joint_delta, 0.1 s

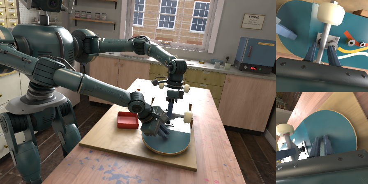R joints 87 -5 -114 45 -58 29 -148, 639 136 70, 36 60 -72, 18 -80 -57, 11. L joints 100 28 -111 59 -74 81 52, 598 234 121, -1 0 -100, -40 92 1, 33. Torso joints 418. Base. Camera 946 -551 492, -53 78 -32, 81 58 10

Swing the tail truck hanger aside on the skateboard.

R496498501495501502497501 L490500498500497490501500 B500500500
